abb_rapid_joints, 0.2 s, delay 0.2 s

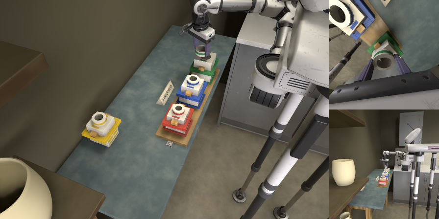R joints 96 109 -70 124 -68 104 -30, 536 -206 186, -9 -17 -98, 88 -47 0, 56. Torso joints 669. Base. Camera 312 718 830, 27 -61 -74, -92 -40 0
MoveAbsJ [95.6,109.3,-70.0,124.3,-68.3,104.4,-29.9], vmax, fine, tool0;
g_MoveTo 56.1;
Set_torso [669.1];
Set_base [0.0,0.0,0.0];

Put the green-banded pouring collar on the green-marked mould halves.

MoveAbsJ [100.5,107.0,-71.6,123.8,-72.3,104.8,-34.8], vmax, fine, tool0;
g_MoveTo 46.1;
Set_base [0.1,-0.1,0.0];
